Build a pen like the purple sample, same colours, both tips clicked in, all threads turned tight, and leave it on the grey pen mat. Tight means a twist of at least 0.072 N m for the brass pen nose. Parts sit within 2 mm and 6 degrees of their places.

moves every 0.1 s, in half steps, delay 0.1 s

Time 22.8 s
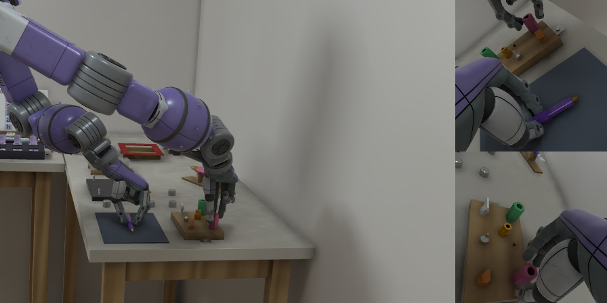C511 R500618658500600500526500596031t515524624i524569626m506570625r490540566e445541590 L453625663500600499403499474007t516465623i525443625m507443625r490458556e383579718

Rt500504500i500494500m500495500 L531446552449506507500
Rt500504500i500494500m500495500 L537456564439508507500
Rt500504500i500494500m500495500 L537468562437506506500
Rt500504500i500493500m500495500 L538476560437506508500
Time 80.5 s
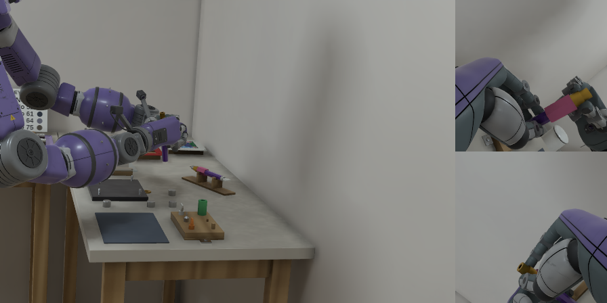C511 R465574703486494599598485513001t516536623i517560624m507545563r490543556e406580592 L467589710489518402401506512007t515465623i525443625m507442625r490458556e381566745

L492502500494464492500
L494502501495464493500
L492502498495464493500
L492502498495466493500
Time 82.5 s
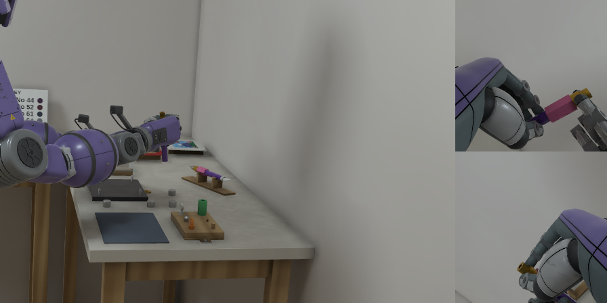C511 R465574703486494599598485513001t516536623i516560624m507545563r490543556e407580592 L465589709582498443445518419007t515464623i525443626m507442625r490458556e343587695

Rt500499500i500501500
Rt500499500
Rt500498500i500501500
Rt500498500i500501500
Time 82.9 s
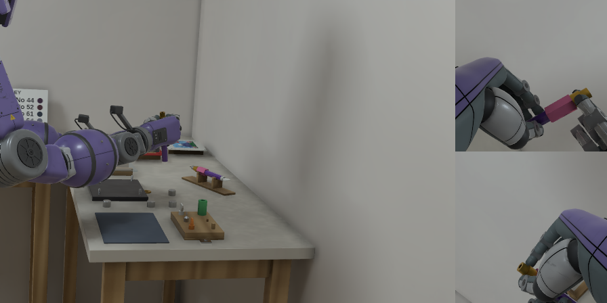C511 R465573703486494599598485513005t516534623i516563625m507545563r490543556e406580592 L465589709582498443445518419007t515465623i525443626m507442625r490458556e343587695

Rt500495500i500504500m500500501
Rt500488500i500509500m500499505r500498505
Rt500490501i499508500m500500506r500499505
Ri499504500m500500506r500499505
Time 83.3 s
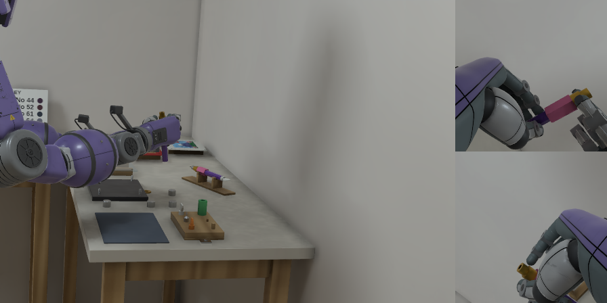C511 R465573703486494599598485513015t515526623i516569625m507544566r490542558e406580592 L465589709582497443445518419007t515465623i525443626m507442625r490458556e343587695

Ri499501501m500500506r500499505
Rm500499505r500499505
hold
R502500482
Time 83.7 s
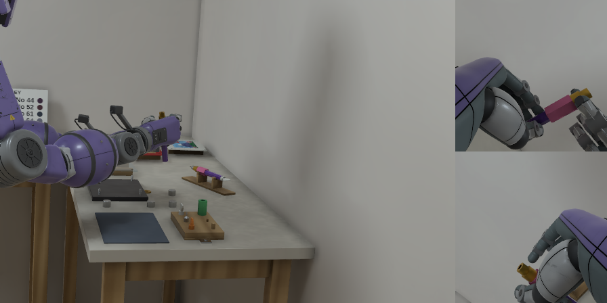C511 R465573703486494599598485513020t515522624i515572626m507543573r490540565e406580592 L465589709582497443445518419007t515465623i525443626m507442625r490458556e343587695

R507502461r500500501
R508504448
R507502450
R505502468
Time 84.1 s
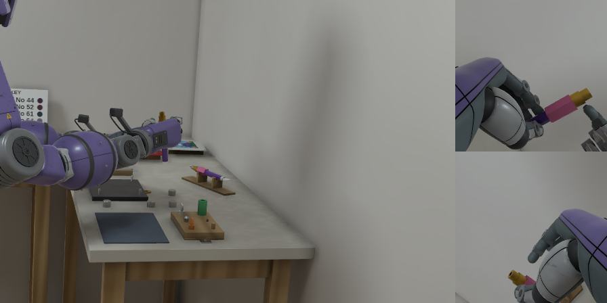C511 R466574695486494599598485513020t515522624i515572626m507543574r490540566e406578586 L465589709582497443445518419007t515465623i525443626m507442625r490458556e343587695

R503500488
R500500498
R500500500
hold
Rt500498501i500503501m499500503
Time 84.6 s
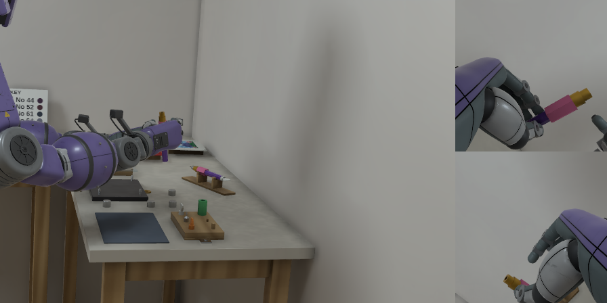C511 R466574692486494599598485513020t515522624i515572626m507543574r490540566e406577582 L465589709582497443445518419007t515465623i525443626m507442625r490458556e343587695

Rt499489502i501514501m499500516
Rt500477502i505525501m498518539
Rt500471499i504527498m498551547
Rt500476497i506520497m500557535
Ri505510497m502544513
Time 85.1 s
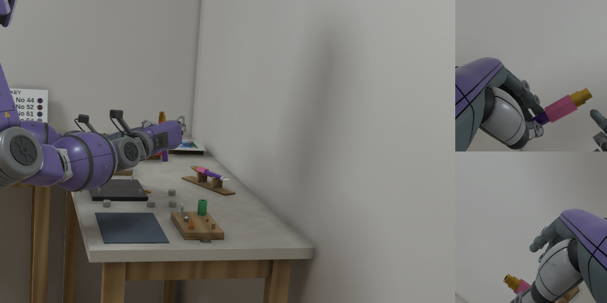C511 R466574692486494599598485513061t515501626i519595627m504559613r490540566e406577582 L465589709582497443445518419007t515465623i525443626m507442625r490458556e343587695

Rm502522500
hold
hold
hold
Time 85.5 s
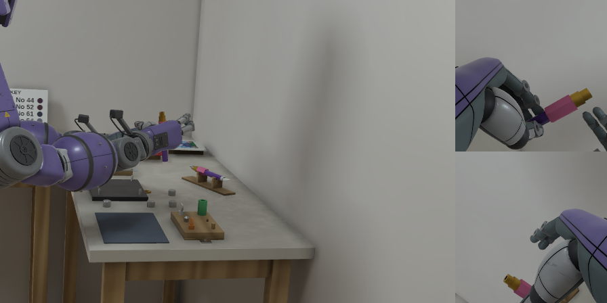C511 R466574692486494599598485513096t515488623i524605624m506605625r490540566e406577582 L465589709582497443445518419007t515465623i525443626m507442625r490458556e343587695

R506508493489494493500t500508501i500492501m500495500 L506504493502514509500
R511516486477488485500t500514501i500486501m500489500 L510510484506528518500
R519522480466484478500t500516501i500485501m500487500 L513514478511540525500
R524526477459482474500t500513500i500487500m500487500 L516518473513546532500e535440709
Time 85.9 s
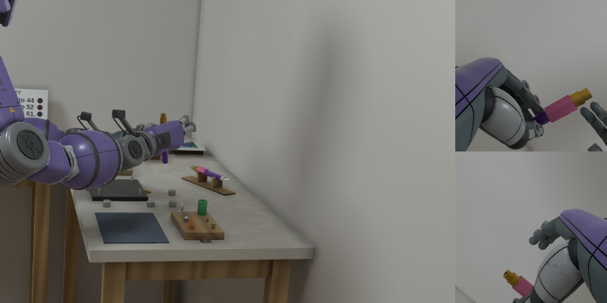C511 R467576691482503598596481518089t515495624i524598625m506601625r490540566e412573579 L466590707576504435436516425007t515465623i525443626m507442625r490458556e342586708

R525528473455480471500t500513500i500487500m500488500 L517518471515550534500e572410707
R525532473453478471500t500514500i500487500m500488500 L517522471515552534500e602390677
R525534473451478471500t500513500i500487500m500488500 L516526473516552536500e616384633
R525532473451478471500t500511500i500489500m500488500 L518524475516552536500e617400580
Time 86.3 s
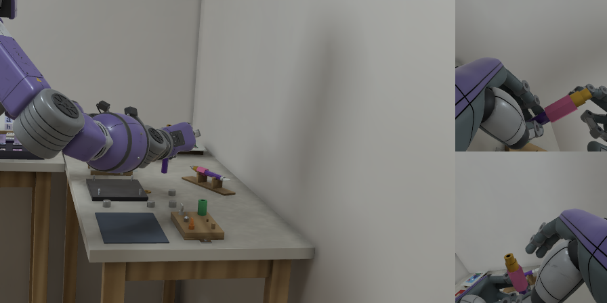C511 R471584685472537589587471539056t515512624i524581625m506585625r490540566e429556571 L468595699546525415411504454007t515465623i525443626m507442625r490458556e355570748

R520536474451480471500t500508500i500495500m500488500 L518524473516552536500e611428535
R520538476451480471500t500502500i500496500m500495500 L519522471515552534500e606454503
R519538478451478471500t500502500m500496500 L516518473514544530500e589472485
R520538476453478471500m500499500 L513512478511532523500e568484479
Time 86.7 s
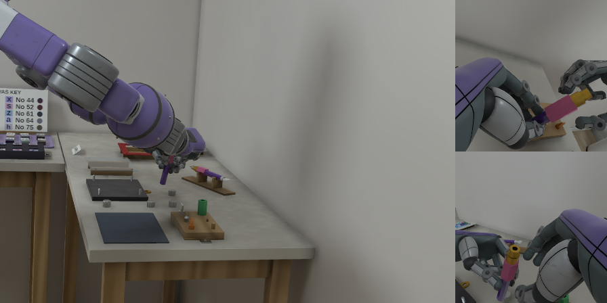C511 R476593679473571564573472562033t515523624i524571625m506571625r490540566e442535573 L471601693502542409402483489007t515465623i525443626m507442625r490458556e379554758

R517540477453478471500t501506499i500497499m500497499r500500498 L507506487506518512500e540492485
R517546477451478471500t501500500i500501500m501500500r500499500 L501502494503508505500e516496493
R517546479451478471500t500504500i500498500m500498500r500500499
R515546479455480471500t500499501i500501501m500500501r500500501
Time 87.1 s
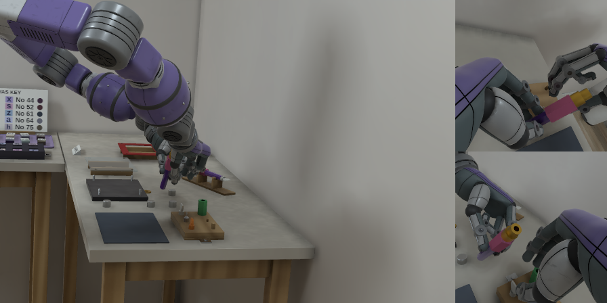C511 R481602673483593532556483581028t515526624i524568625m506569625r490540565e450517585 L471603690483545412404472504007t515465623i525443626m507442625r490458556e388552754

R512536484466486478500t500503500i500499500m500499500
R507522489478492487500t500498500i500501500
R505512495487494493500
R503512497489494493500m500501500
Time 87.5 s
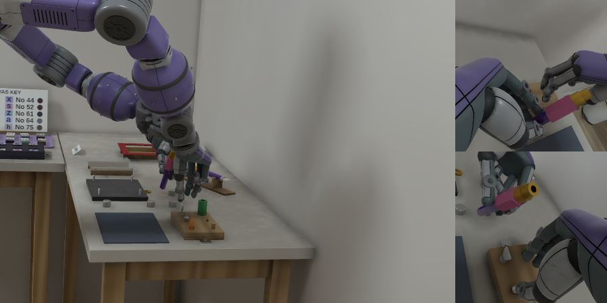C511 R484610668496600507545496589027t515526624i524568625m506569625r490540566e453509599 L471603690483546413404472504007t515465623i525443626m507442625r490458556e388552754

R501512496491496494500
R500506498495498497500
hold
hold
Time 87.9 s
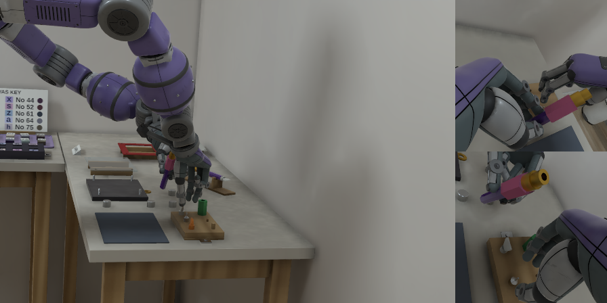C511 R485612667500600500543500590030t515524624i524569625m506570625r490540566e453507603 L471603690484546413404472504007t515465623i525443626m507442625r490458556e388552754

hold
R500520500t500504500i500496500m500496500
R500542500i500499500m500499500
R500552500t500508498i500497499m500497499r500500498
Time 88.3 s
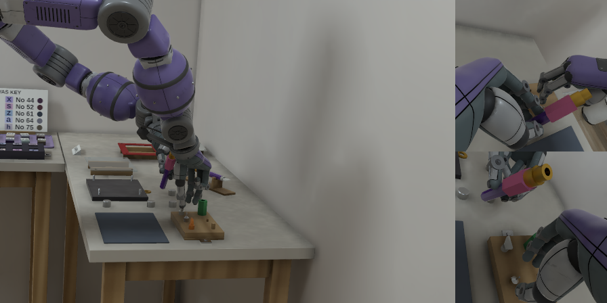C511 R485615667500600500543500591027t515526624i524567625m506568625r490540566e453508604 L471603690484546413404472504007t515465623i525443626m507442625r490458556e388552754

R500544500t500499500i500501500m500501500r500500501
R500526500t500503500i500498500m500498500r500500499
R500510500t500498501i500500501m500499501r500500501
Rt500501500m500499500
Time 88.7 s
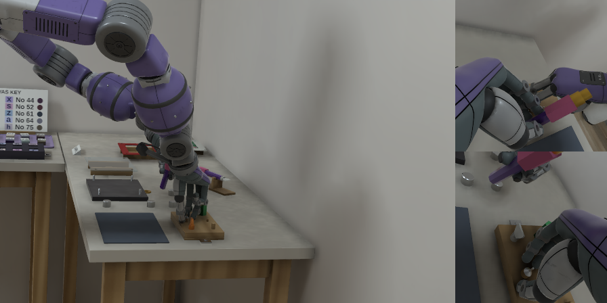C511 R485623667500600500543500591023t515529624i524566625m506567625r490540566e452517604 L471603690484546413404472504007t515465623i525443626m507442625r490458556e388552754

Rt500506498i500497499m500497499r500500499
Rt500502500i500497500m500497500r500500501
Rt500502501i500495500m500496501
Rm500497501r500500501
Rt500503500i500495500m500495500
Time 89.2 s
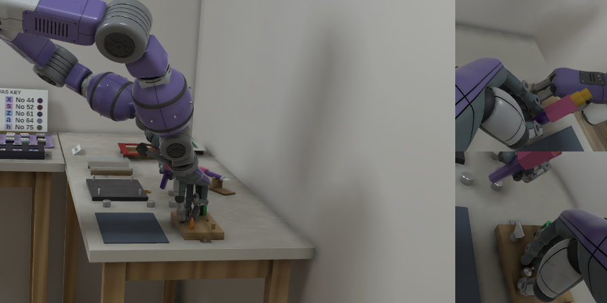C511 R485623667500600500543500590016t515532624i524562625m506563626r490540566e452518604 L471603690484546413404472504007t515465623i525443626m507442625r490458556e388552754

Rt500505500i500495500m500494500
Rt500505500i500495500m500494500
Rt500504500i500495500m500495500
Rt500501500i500499500m500494500
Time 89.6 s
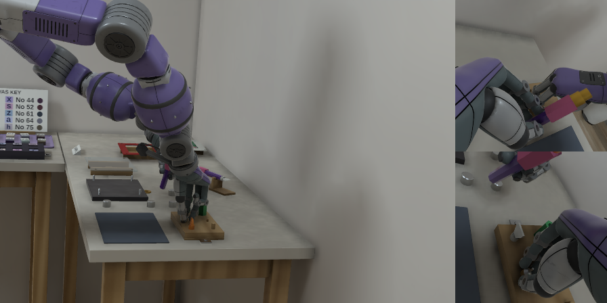C511 R485623667500600500543500590007t515536625i524557626m506557626r490540566e452518604 L471603690484546413404472504007t515465623i525443626m507442625r490458556e388552754

Rt500504499i499498499m500498499
Rt501509497i499496498m500497497r500500498
Rt501511496i499495498m499497497r500500497
Rt501509497i499496499r500500497
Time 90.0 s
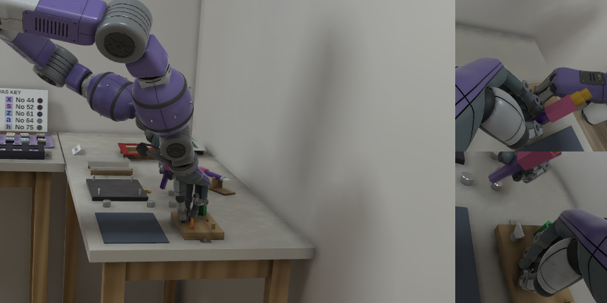C511 R485623667500600500543500590004t515537624i524556625m507556625r490540565e452518604 L471603690484546413404472504007t515465623i525443626m507442625r490458556e388552754

Rt500507498r500500497
Ri499495498r500500497
R500496500r500500497
R500482500
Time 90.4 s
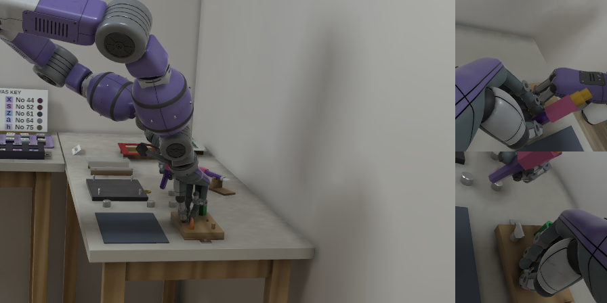C511 R485623667500600500543500591004t515537624i524556625m506555625r490540561e452518604 L471603690484546413404472504007t515465623i525443626m507442625r490458556e388552754

R500462500i499496499r500501497
R498448500504498501500
R498438500510498502500 L500500500
R496426499517496506500t501508497r500501498
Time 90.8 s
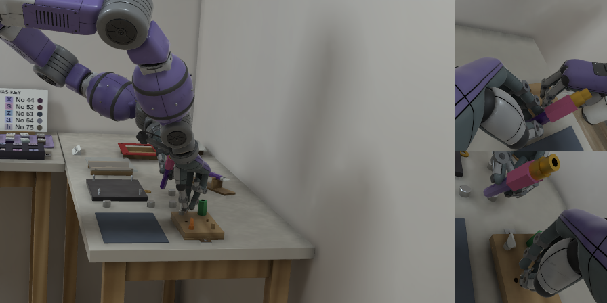C511 R485614667500600502542498591004t515537624i524556626m506555625r490541558e453511602 L471603690484546413404472504007t515465623i525443626m507442625r490458556e388552754

R494418499523494507500
R492406500531490509500i499495498r500501498
R489400502536490512500t501509497r500501499
R484404507544488514500t501510497i499494498m500496499
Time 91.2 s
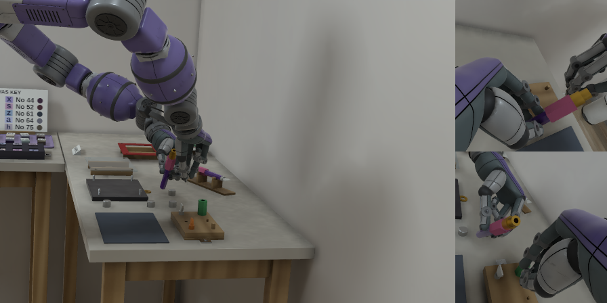C511 R483595668494598521538483591003t515537624i524556625m506555625r490542556e451506587 L471603690484546413404472504007t515465623i525443626m507442625r490458556e388552754

R479414512548486515500m500496498
R476448517542488514500
R477484519532492511500
R485502513519496506500
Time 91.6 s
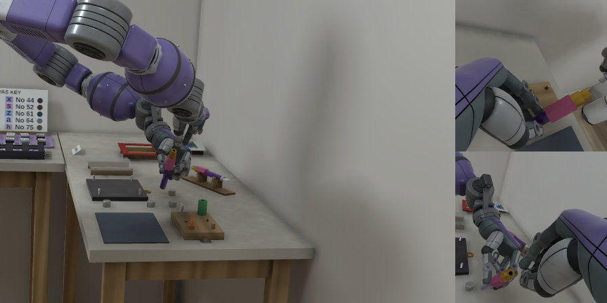C511 R478580672482586548533459585003t515538624i524556626m506555625r490543556e446515573 L471603690484546413404472504007t515465623i525443626m507442625r490458556e388552754

hold
R498500502
hold
R500502502
R500506502503500503500
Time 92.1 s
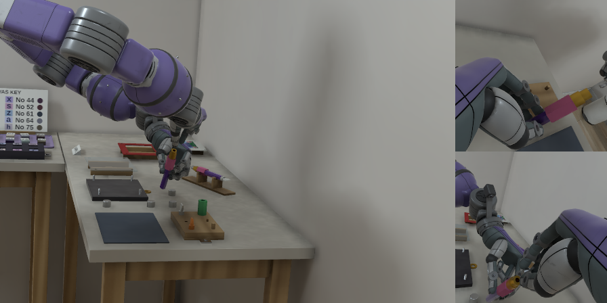C511 R476580673480583552532455583003t515538624i524556626m506555625r490543556e445521571 L471603690484546413404472504007t515465623i525443626m507442625r490458556e388552754

R500510502508500502500
R498512502508500502500
R497512503508500502500t502510497i498493497
R497514505
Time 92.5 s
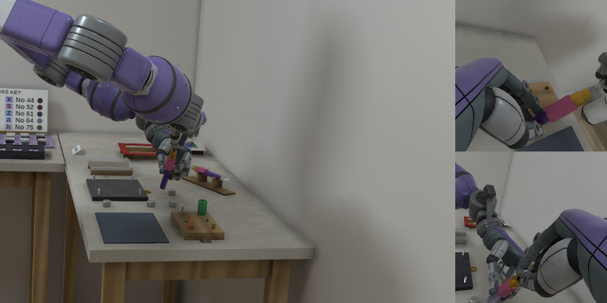C511 R476582674479580556533452581003t515538624i524556626m506555625r490543556e444525571 L471603690484546413404472504007t515465623i525443626m507442625r490458556e388552754

R496514507
R496512509
R496512509
hold
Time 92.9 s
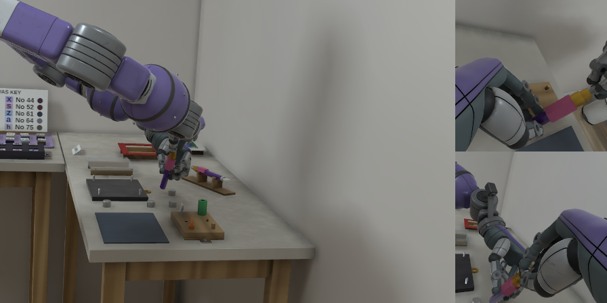C511 R475584675479579557533451580003t515538624i524556625m506555625r490543556e443529572 L471603690484546413404472504007t515465623i525443626m507442625r490458556e388552754

hold
R500502500
hold
hold
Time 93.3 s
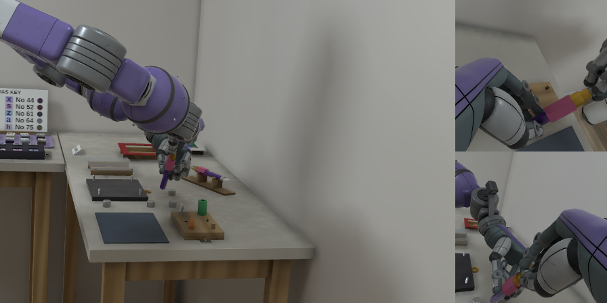C511 R475585676479579557533451580003t515538624i524556625m506555625r490543556e444529573 L471603690484546413404472503007t515465623i525443626m507442625r490458556e388552754

Rt501508497i499495498m500498499
Rt500503500i500498500m500499500
Rt500499500i500501500m500501500
Rt500498500i500501500m500501500
Rt500498500i500502500m500502500
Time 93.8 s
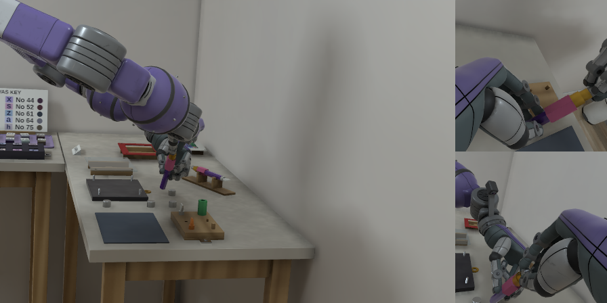C511 R475585676479579557533451580004t515537624i524557626m506556625r490543556e444529573 L471603690484546413404472503007t515465623i525443626m507442625r490458556e388552754

Rt500498500i500503500m500503500
Rt500495500i500505500m500506500r500499502
R500500500r500499505
Ri500503500r500499505
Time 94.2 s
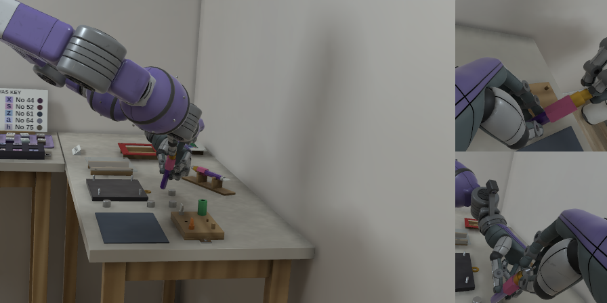C511 R475585676479579557533451580011t514534624i524560625m506559625r490543556e444529573 L471603690484546413404472504007t515465623i525443626m507442625r490458556e388552754

Rm501502500r500499506
Ri500501500r500499505
R500496498496500499500r500499504
R503492497494500499500
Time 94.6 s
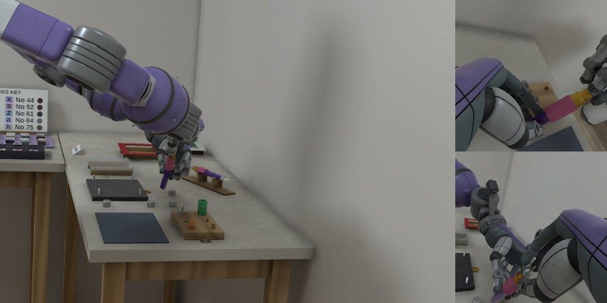C511 R475585676479579557533451580017t515531624i524563625m506563625r490541563e444529573 L471603690484546413404472504007t515465623i525443626m507442625r490458556e388552754

R503490497493500496500
R500492498492500498500r500500501
R500492498494500499500
hold
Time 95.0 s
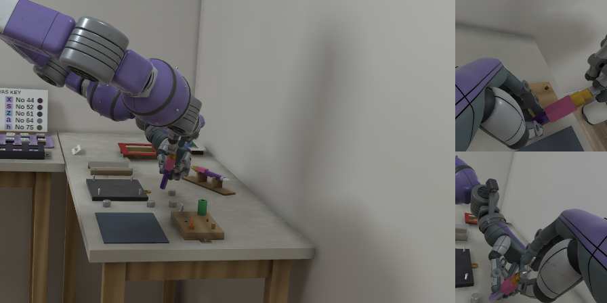C511 R476584675480582553533454583018t515530624i524563625m507563625r490540565e445525573 L471603690484546413404472504007t515465623i525443626m507442625r490458556e388552754

hold
hold
R500500500498500500500t500502500i500497500m500498500
Rt500504500i500495500m500496500
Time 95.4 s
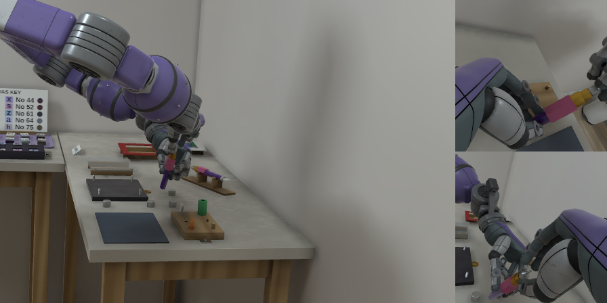C511 R476583675480583552532455583018t515530624i524563625m507563625r490540566e445524573 L471603690484546413404472504007t515465623i525443626m507442625r490458556e388552754

R500498502498500500500i500495500
Rt500504500i500494500m500496500
Rt500504500i500495500m500496500
Rt500504500i500494500m500496500
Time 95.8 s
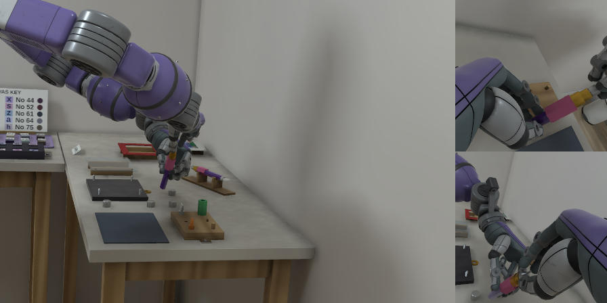C511 R476583675481584551532456584008t515535624i524557626m507559625r490540566e445523573 L471603690484546413404472504007t515465623i525443626m507442625r490458556e388552754

Rt500504500i500494499m500496500
Rt500504500m500496500
Rt500504500i500498500m500495500
Rt500502499i499499500m499499499
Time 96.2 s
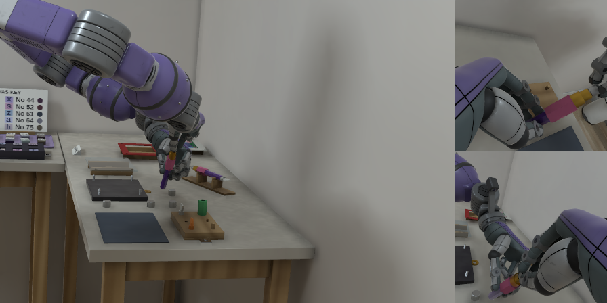C511 R476583675480584551532456584000t515538625i524551625m507555625r490540566e445523573 L471603690484546413404472504007t515465623i525443626m507442625r490458556e388552754

Rt501506497i499498499m499498498r500500498
Rt501511496i498495498m499496497r500500497
R498504502t501509497i499496498
R497506503t500506498i499497499r500500497
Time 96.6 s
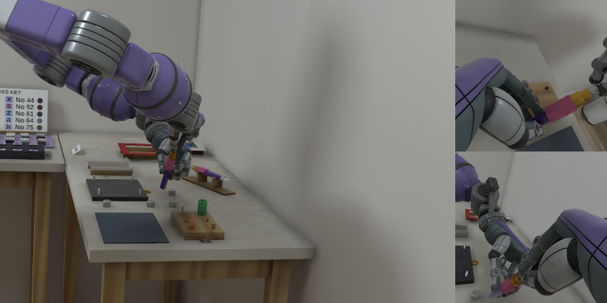C511 R476583675480584551532456584000t515542623i523550625m506554625r490541564e445523573 L471603690484546413404472504007t515465623i525443626m507442625r490458556e388552754

R497510505t500506498i499496499m500495498r500500497
R496514509t501509497i499495498
R495520511t501510496r500500497
R493522513t501511496i498495497
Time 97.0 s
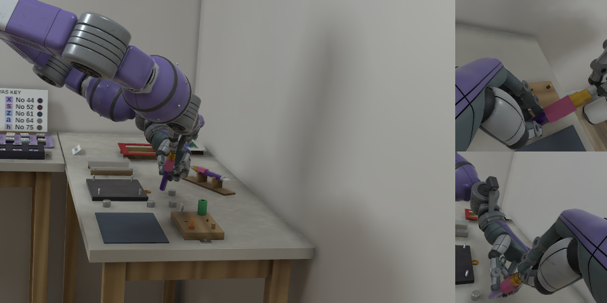C511 R475584676481583552533456584000t515542623i524550625m506553624r490541561e445524574 L471604690484546413404472503007t514464623i525443626m507442625r490458556e388552754

R491524512t500506498i498496498m500499499r500501497
R491528514t500502500i498498499
R491530514r500501500
R491530514
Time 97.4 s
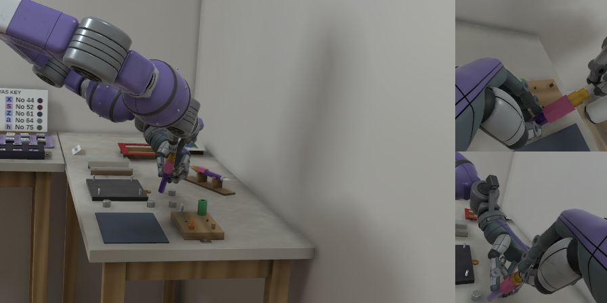C511 R475586678481583552533455583000t515544623i524551625m506552623r490541558e445526575 L471605691484547413404471503007t513464623i525443626m507442625r490458556e388552754

R491528512
R490524508r500500502
R494512501
R498498491
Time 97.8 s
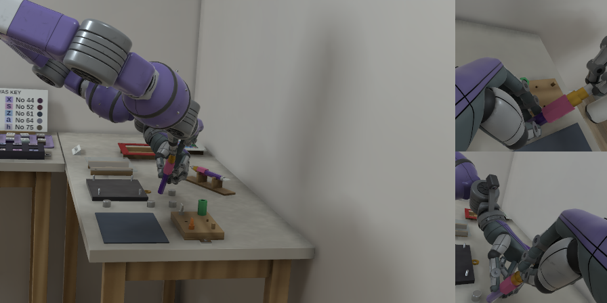C511 R475587678481583552533455583000t515544623i524552625m506552623r490542559e446527576 L471606692483547413404471502007t513464623i525443626m507442625r490458556e388552754

R499490487
R501486488
R501490494
Rt500503498i499495498
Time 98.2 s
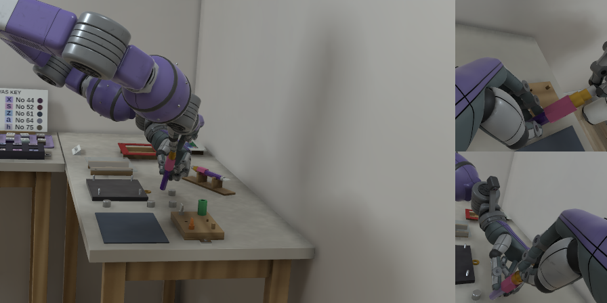C511 R475584675480583551533456584000t516544623i524552625m506552624r490542560e445523574 L471603690484546413404472503007t514464623i525443626m507442625r490458556e388552754

Rt500505498i499494498m500498499r500500498
hold
Rt500503499i499496499
Rt500501500i499500500m500499500r500500501
Rt500499500i500502500m500501500
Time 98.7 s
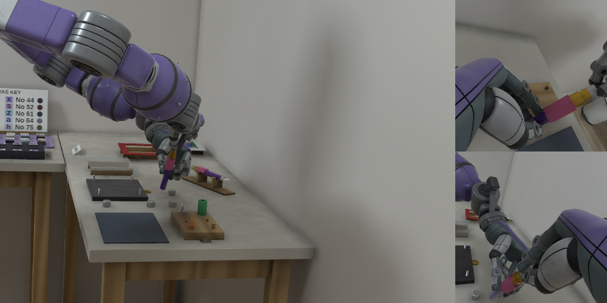C511 R475584675480584551532456584000t515543623i524551625m506552624r490542558e445523573 L471603690484546413404472504007t515464623i525443626m507442625r490458556e388552754

Rt500499500i500502500m500502500
Rt500498500i500503500m500503500r500500501
Rt500497500i500503500m500503500
Rt500493501i501508500m500507501r500500501
